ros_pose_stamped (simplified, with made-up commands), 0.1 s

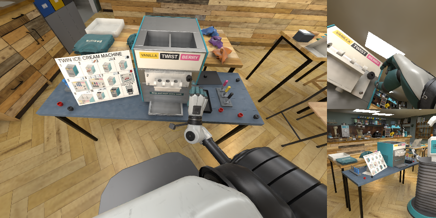R 403 -294 990, 92 -40 -1, 2 3 100, 25, tips 15 19 124, 15 74 126, 7 43 74, -10 41 65, -22 40 58. Base. Head -20 52. Camera 102 -29 1364, 51 -21 -83, -34 -94 3
pose: {position: {x: 0.4032, y: -0.2945, z: 0.9895}, orientation: {x: 0.588, y: 0.399, z: 0.377, w: 0.595}}
gripper: {position: 0.0246}
thumb: {thumb_x: 0.0149, thumb_y: 0.0190, thumb_z: 0.1241}
index: {index_x: 0.0153, index_y: 0.0741, index_z: 0.1255}
middle: {middle_x: 0.0067, middle_y: 0.0431, middle_z: 0.0742}
ring: {ring_x: -0.0096, ring_y: 0.0406, ring_z: 0.0649}
little: {little_x: -0.0218, little_y: 0.0398, little_z: 0.0581}
base: {forward: 0.0000, left: 0.0000, turn_left: 0.000}
head: {pan: -0.349, tilt: 0.902}

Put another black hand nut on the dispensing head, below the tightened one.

pose: {position: {x: 0.3903, y: -0.3345, z: 0.9765}, orientation: {x: 0.645, y: 0.342, z: 0.360, w: 0.581}}
gripper: {position: 0.0247}
thumb: {thumb_x: 0.0151, thumb_y: 0.0187, thumb_z: 0.1241}
index: {index_x: 0.0159, index_y: 0.0738, index_z: 0.1255}
middle: {middle_x: 0.0067, middle_y: 0.0431, middle_z: 0.0743}
ring: {ring_x: -0.0097, ring_y: 0.0405, ring_z: 0.0650}
little: {little_x: -0.0216, little_y: 0.0398, little_z: 0.0582}
base: {forward: 0.0000, left: 0.0001, turn_left: 0.000}
